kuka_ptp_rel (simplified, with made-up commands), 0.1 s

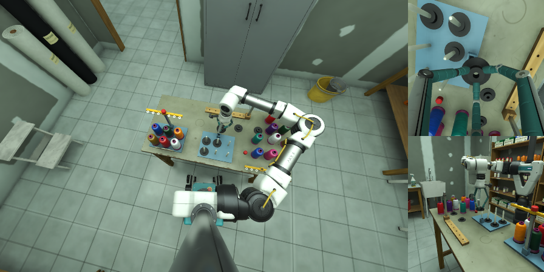R joints 104 41 -102 104 -84 83 -94, 484 -110 141, 0 0 -100, 91 -42 0, 26, tips 0 -19 199, 17 10 199, -16 10 199. Torso joints 332. Base. Camera 77 -5 1031, 36 2 -93, 3 -100 0

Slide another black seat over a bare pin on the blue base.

PTP_REL {A1 1.05, A2 0.05, A3 -0.07, A4 3.81, A5 0.56, A6 -0.18, A7 3.63}
GRIP(11.4)
